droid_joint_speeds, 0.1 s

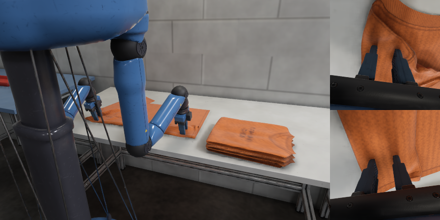R joints 13 -5 122 3 -102 78, 435 -283 23, 26 0 -96, 96 1 26, 30. L joints 6 -7 124 1 -102 -95, 431 248 22, 26 0 -97, 97 1 26, 29. Torso joints 627. Base. Camera -589 -615 599, 85 36 -40, 38 -93 -3

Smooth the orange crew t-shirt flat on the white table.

[0.06, -0.20, 0.20, 0.01, 0.00, -0.05, 0.68, 0.03, -0.20, 0.19, 0.01, 0.01, -0.03, 0.68, 0.000, 0.000, 0.000, 0.00]
